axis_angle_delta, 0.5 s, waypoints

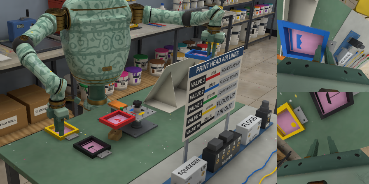R 510 -404 99, 0 0 -100, 99 10 0, 31. L 498 432 330, 0 0 -100, 86 51 0, 12. Base. Camera 1759 -777 830, -79 48 -39, 51 86 3

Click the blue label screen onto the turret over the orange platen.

right position: 0.0 0.0 0.0
left position: 0.0 0.0 0.0; rotation: -0.52 0.85 -0.13 0.3; gripper: 0.0
base: 1.4 -1.6 14.0
